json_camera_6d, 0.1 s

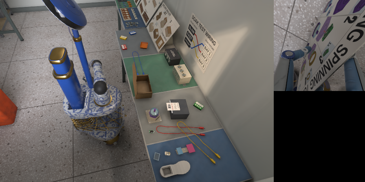R -599 -127 2037, -12 61 78, 97 -10 23, 52, tips 0 -33 147, 29 16 146, -31 18 147. Base. Camera 1808, 4 -60 -80
{"arm": {"position": [-0.599, -0.127, 2.037], "rotation": [-0.220, -0.784, 0.580, 0.969, -0.104, 0.226], "gripper": 0.052, "thumb": [0.000, -0.033, 0.147], "index": [0.029, 0.016, 0.146], "middle": [-0.031, 0.018, 0.147]}, "base": [0.000, 0.000, 0.000]}

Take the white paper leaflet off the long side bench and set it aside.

{"arm": {"position": [-0.581, -0.127, 2.046], "rotation": [-0.220, -0.783, 0.582, 0.959, -0.065, 0.276], "gripper": 0.050, "thumb": [0.000, -0.033, 0.147], "index": [0.029, 0.016, 0.146], "middle": [-0.028, 0.016, 0.147]}, "base": [0.000, 0.000, 0.000]}
